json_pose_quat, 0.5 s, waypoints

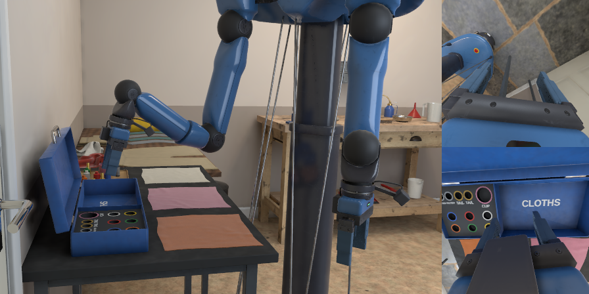R 468 -383 152, 21 -14 -97, -57 -82 0, 69. L 430 320 72, 0 0 -100, 100 0 0, 94. Base. Camera 1352 588 455, -82 -54 -18, -56 83 3
{"right": {"position": [0.468, -0.383, 0.152], "rotation": [0.037, 0.947, -0.295, 0.120], "gripper": 0.069}, "left": {"position": [0.430, 0.320, 0.072], "rotation": [0.000, 0.706, 0.708, 0.000], "gripper": 0.094}, "base": [0.000, 0.000, 0.000]}

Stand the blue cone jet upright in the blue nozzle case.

{"right": {"position": [0.429, -0.428, 0.152], "rotation": [0.038, 0.943, -0.307, 0.119], "gripper": 0.064}}
